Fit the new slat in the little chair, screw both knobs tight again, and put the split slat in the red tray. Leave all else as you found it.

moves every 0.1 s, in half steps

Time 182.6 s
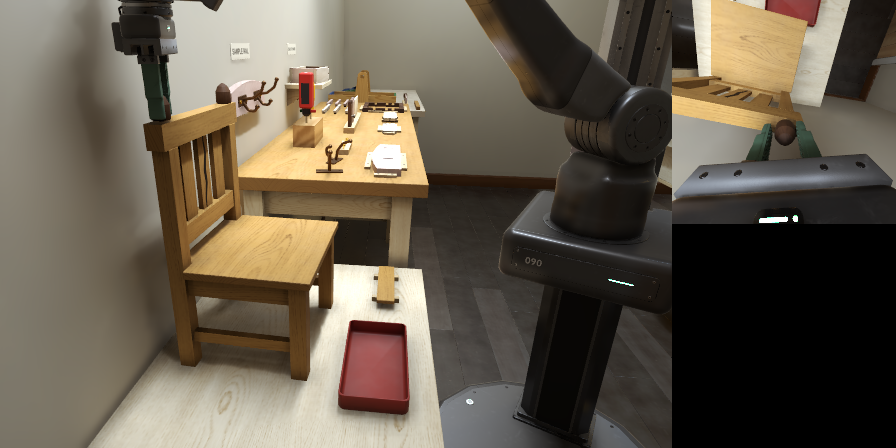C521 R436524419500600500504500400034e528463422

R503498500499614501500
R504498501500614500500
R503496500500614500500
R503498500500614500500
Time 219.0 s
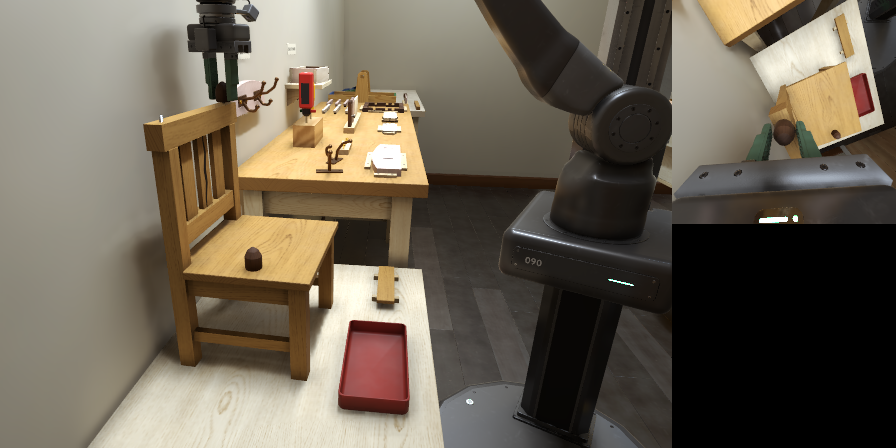C521 R445524475500600500588500453034e533455449

R503498500500614500500
R503498500500614500500
R503498500500614500500
R501498499500614500500
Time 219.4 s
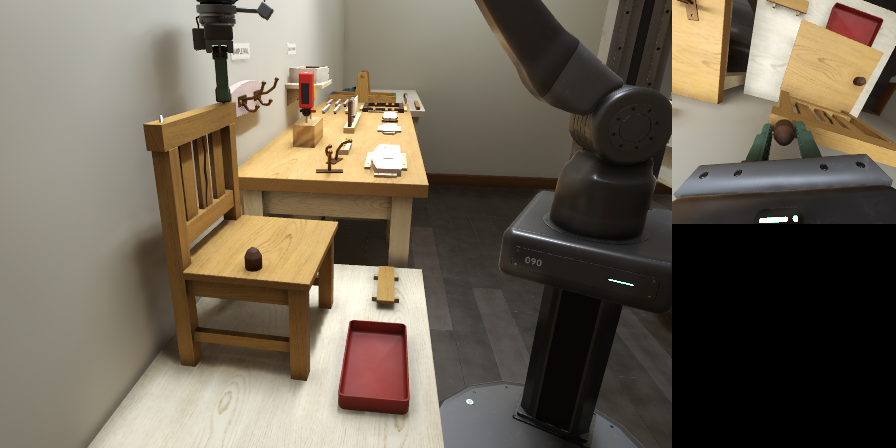C521 R445524475500600500525500403034e533455449

R501498499500614500500
R503498500500614500500
R503498500500614500500
R503498500500614500500
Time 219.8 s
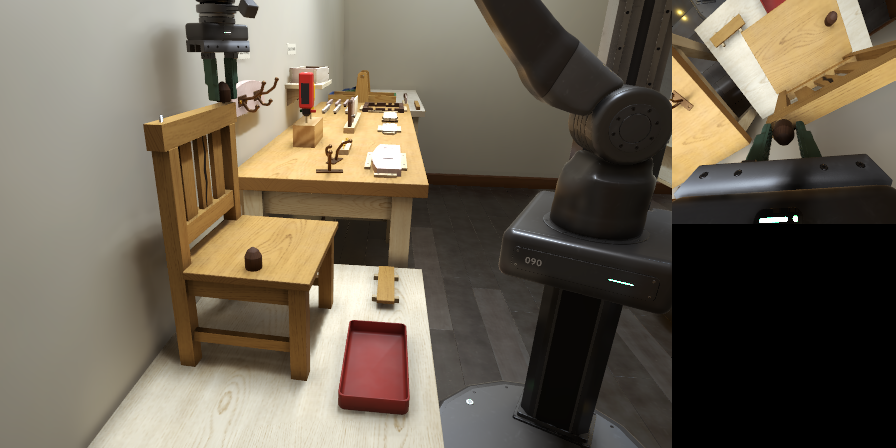C521 R445524475500600500436500423034e533455449

R503498500500614500500
R503498500500614500500
R503498500501614501500
R503500500501608501485
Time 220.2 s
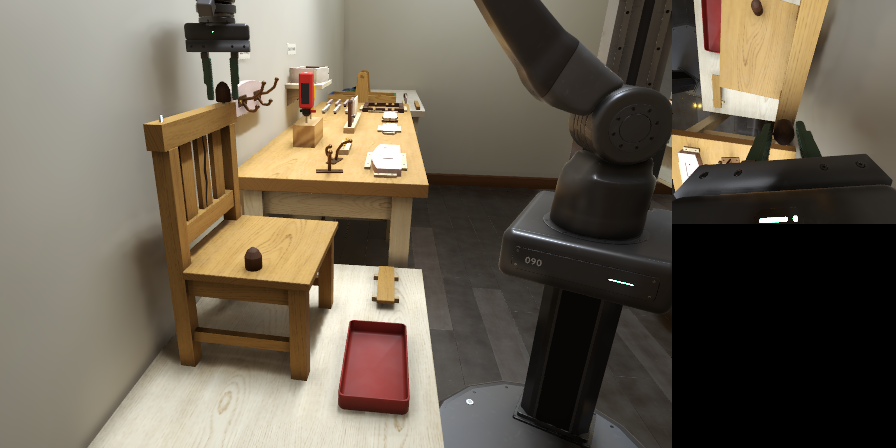C521 R445524475500600500400500496034e533455449

R503498500499568501500
R503498500
hold
hold
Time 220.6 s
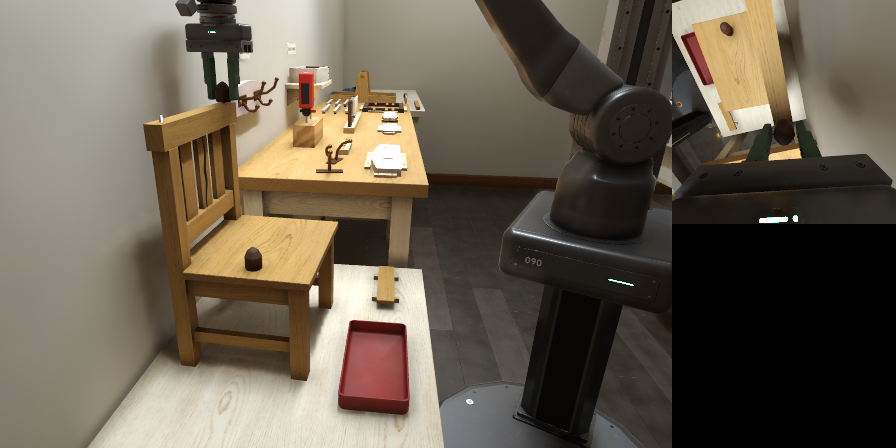C521 R445524475500600500403500525034e534455449

hold
hold
hold
hold
R503498500500454500500
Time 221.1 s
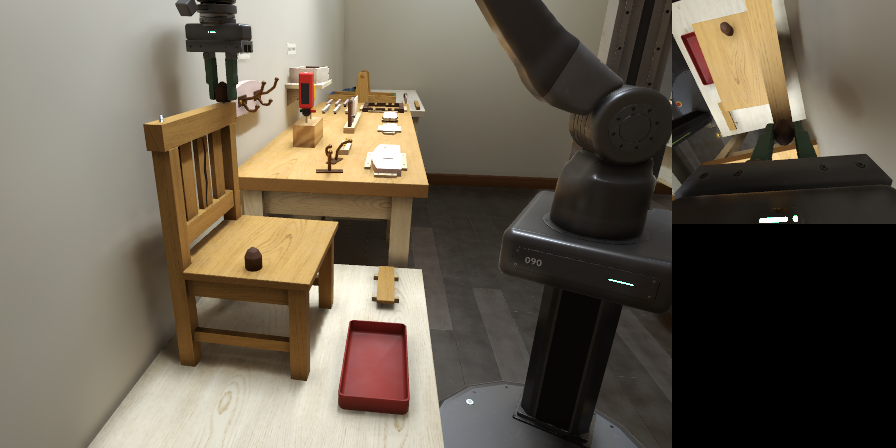C521 R445524475500600500402500522026e534455449

R503498500500408500500
R503498500500390500500
R501498499501388501500
R501498499501386501500
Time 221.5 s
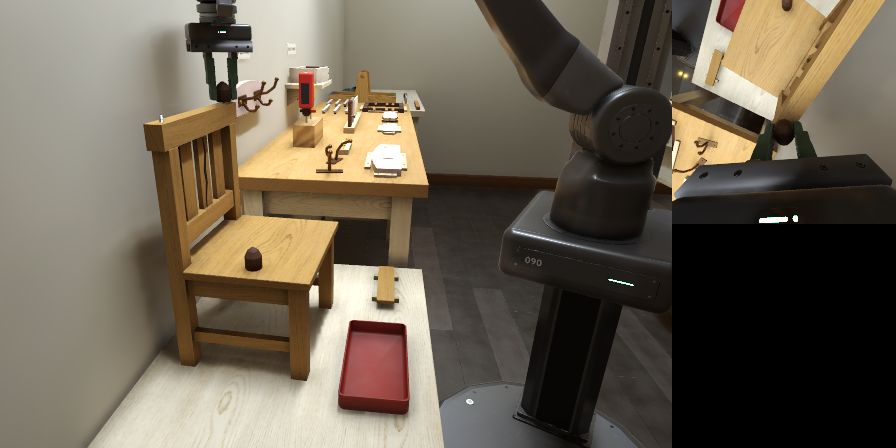C521 R445524475500600500416500445026e534455449

R501498499500386500500
R503498500500386500500
R503498500500386500500
R503500500500386500500
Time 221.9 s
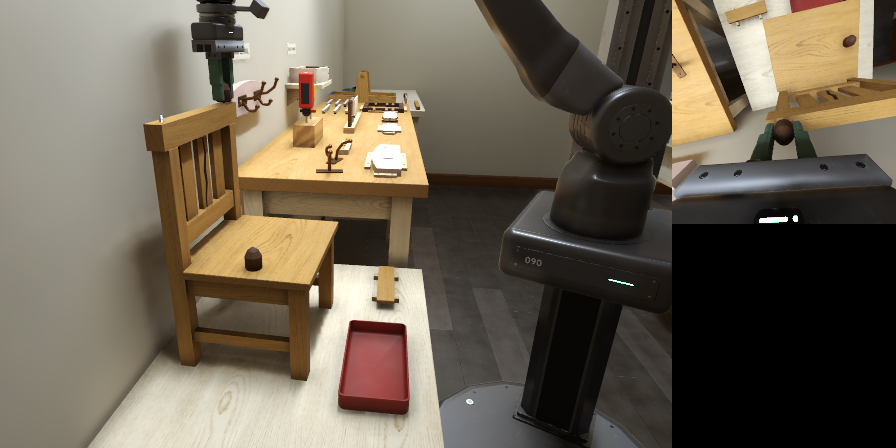C521 R445524475500600500474500403026e533455449

R503500500500384500500
R503500500500384500500
R501500499501386501500
R501500499501386501500
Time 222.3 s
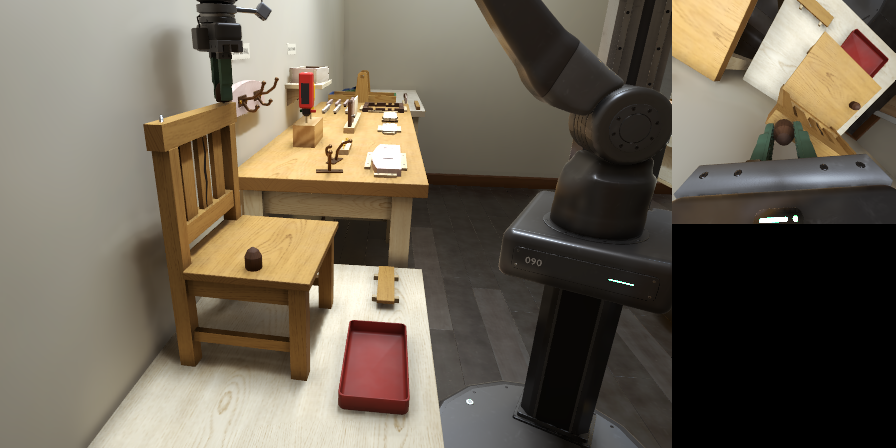C521 R445524475500600500563500423026e533455449

R501500499500386500500
R503500500500386500500
R503500500500394500510
R503500500500434500507
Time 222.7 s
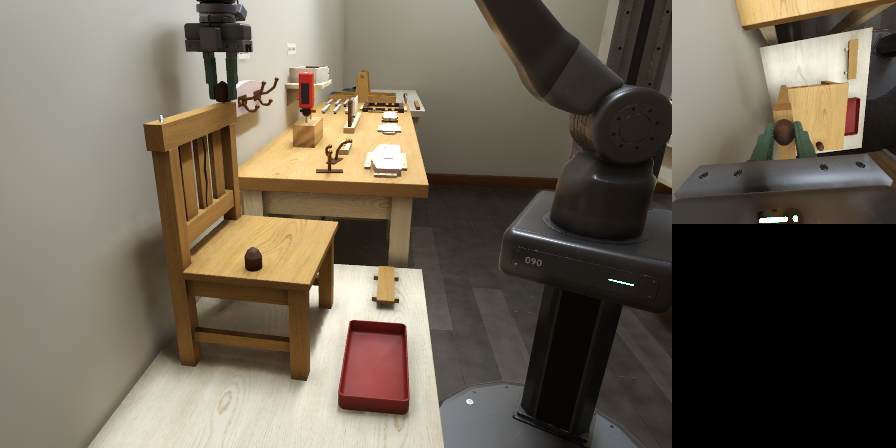C521 R445524475500600500598500483026e533455449

R503498500500482500500
R501498499500538500500
R501498499500582500500
R503498500500602500500
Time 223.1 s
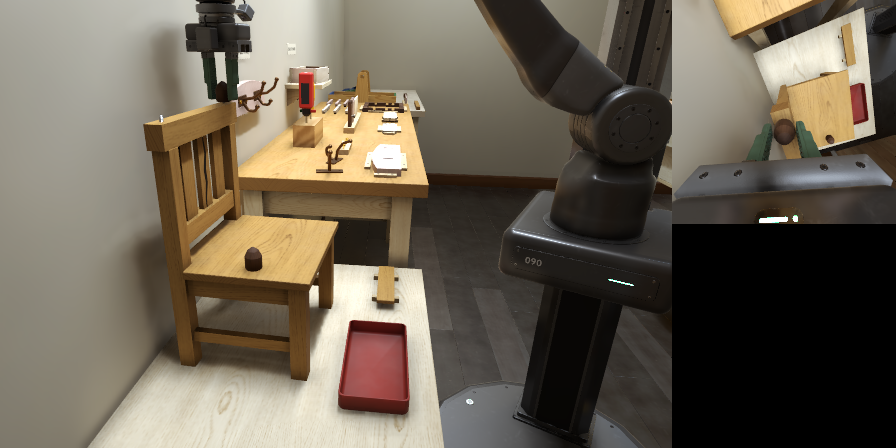C521 R445524475500600500593500464033e533455449

R503498500500606500500
R503498500500606500500
R503498500500606500500
R503498500500606500500
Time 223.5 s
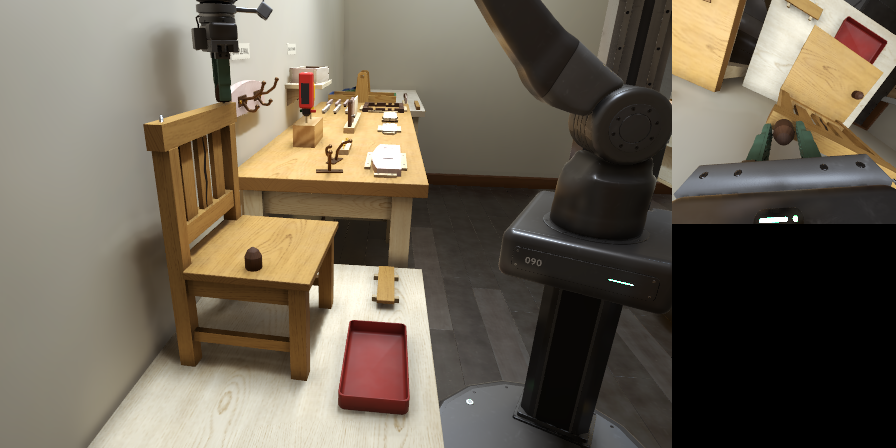C521 R445524475500600500533500405033e533455449

R503498500501606501500
R503498500500606500500
R503498500500606500500
R501500501500606500500
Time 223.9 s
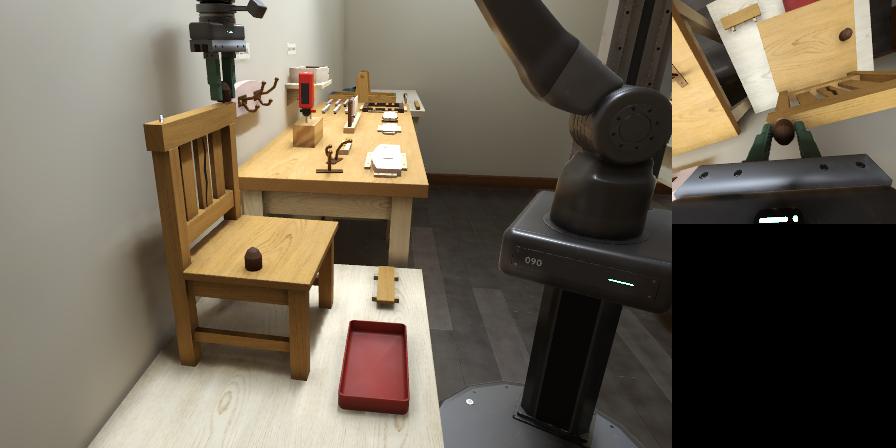C521 R445524475500600500457500410033e533455449

R501498499500606500500
R503498500499606501500
R503498500499606501500
R503498500500606500500
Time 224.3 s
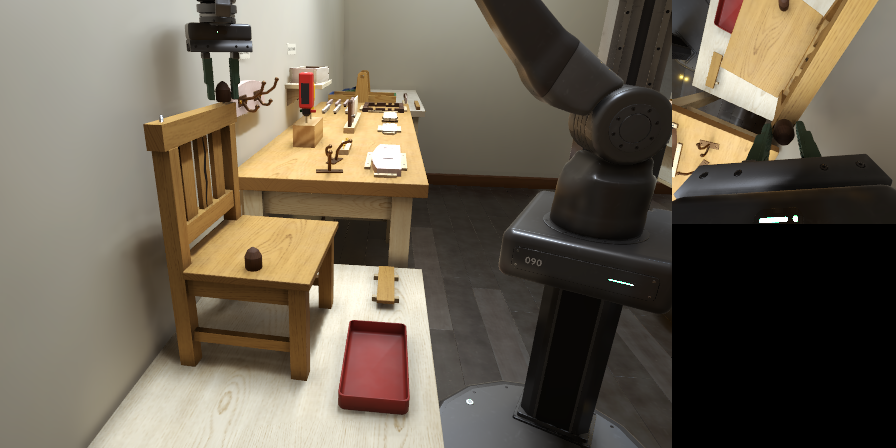C521 R445524475500600500406500466033e533455449

R503498500500598500485
R503500500500562500500
R503498500500516500500
R501498499500460500500
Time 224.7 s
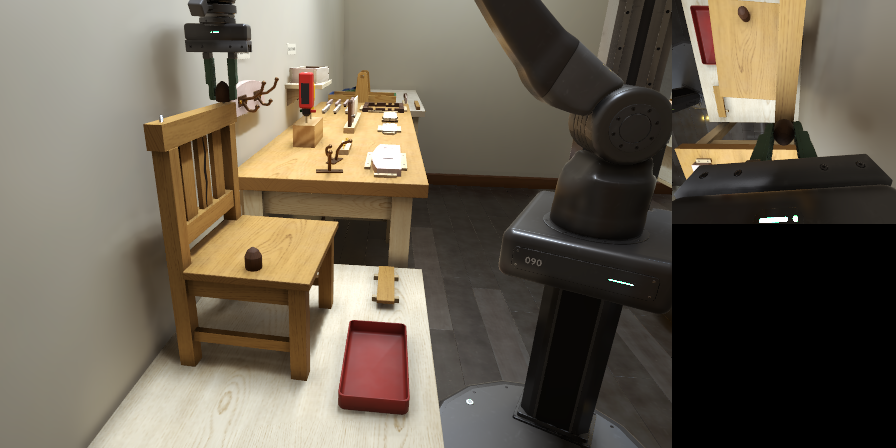C521 R445524475500600500400500497027e533455449

R501498499500418500500
R501498499500398500500
R501498499500394500500
R503498500500394500500
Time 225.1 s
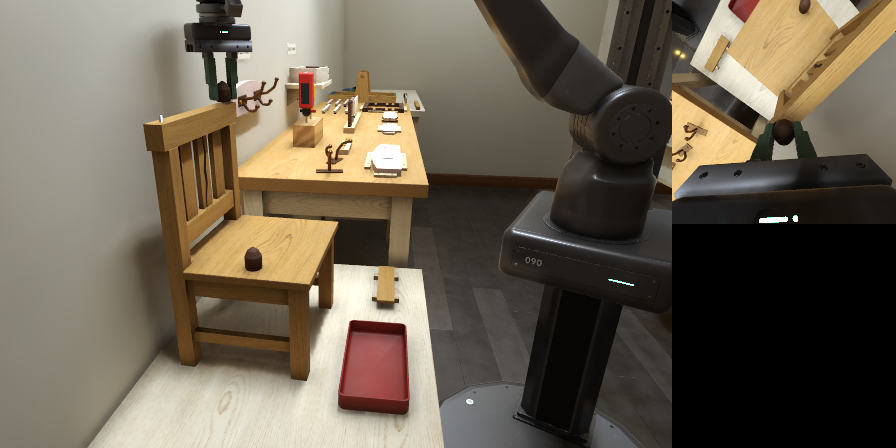C521 R445524475500600500428500431026e533455449

R503498500500394500500
R503498500500394500500
R503498500500394500500
R503498500500394500500
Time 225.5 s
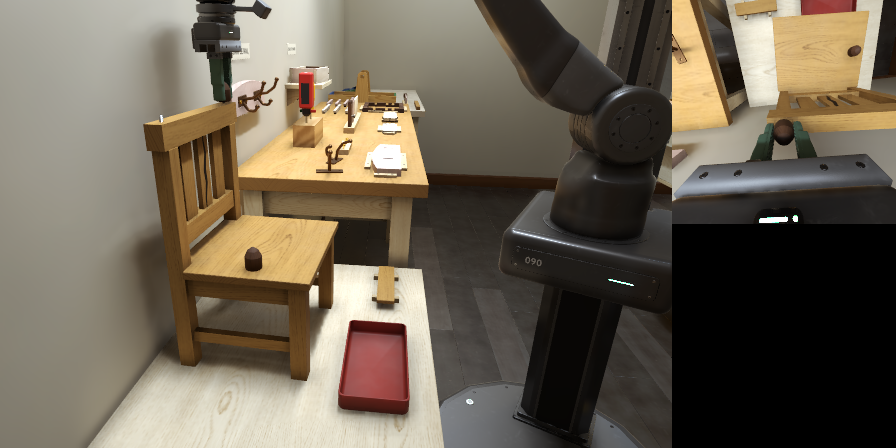C521 R445524475500600500497500400026e533455449

R503498500500394500500
R503498500500394500500
R503498500500394500500
R503498500500394500500
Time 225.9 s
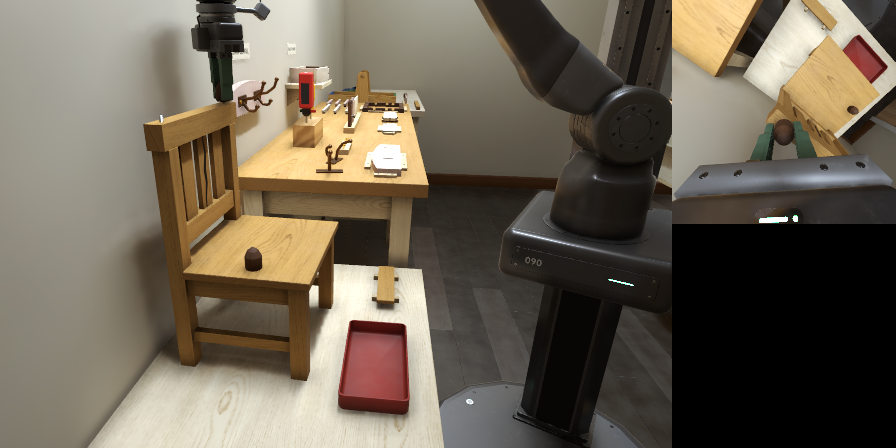C521 R445524475500600500560500420026e533455449

R503498500500394500500
R503498500500394500500
R501498499500400500500
R501496499500436500500
